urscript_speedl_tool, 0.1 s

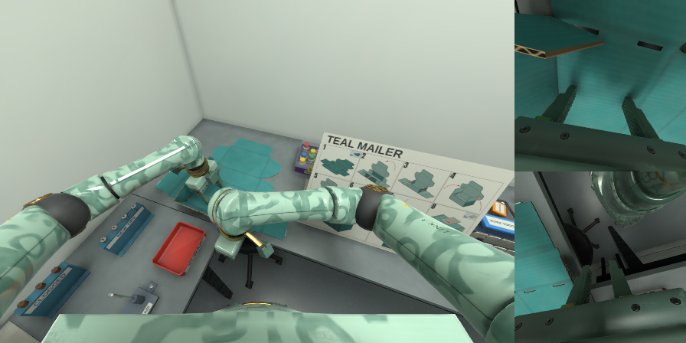R -55 511 164, -4 100 2, -40 0 -92, 28. L -154 548 354, 23 97 -10, 40 0 92, 73. Base. Head 0 50. Camera 565, 0 77 64, 100 0 0

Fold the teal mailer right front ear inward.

speedl(in_tool([0.004, -0.001, 0.075, 0.00, 0.00, 0.00]), a=5) # right
rq_move(190) # right
speedl(in_tool([0.002, -0.001, 0.020, 0.00, 0.00, 0.03]), a=5) # left
rq_move(87) # left
set_base([0.000, 0.000, 0.00])
set_head([0.00, 0.00])
